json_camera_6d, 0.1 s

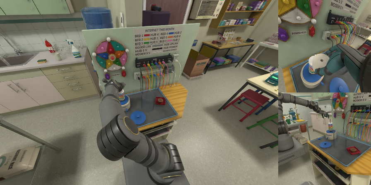R -155 -27 719, -39 37 84, 68 -51 53, 33, tips 13 8 104, 13 70 105, 6 38 53. Base. Head -18 44. Camera 766, 0 -72 -69
{"arm": {"position": [-0.155, -0.027, 0.719], "rotation": [-0.626, -0.779, 0.051, 0.676, -0.508, 0.535], "gripper": 0.033, "thumb": [0.013, 0.008, 0.104], "index": [0.013, 0.070, 0.105], "middle": [0.006, 0.038, 0.053]}, "base": [0.000, 0.000, 0.000], "head": [-0.315, 0.768]}

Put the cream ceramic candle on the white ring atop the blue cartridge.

{"arm": {"position": [-0.158, -0.077, 0.728], "rotation": [-0.630, -0.776, 0.037, 0.667, -0.516, 0.538], "gripper": 0.018, "thumb": [0.014, 0.019, 0.103], "index": [0.014, 0.059, 0.104], "middle": [0.006, 0.038, 0.053]}, "base": [0.000, 0.000, 0.000], "head": [-0.313, 0.768]}
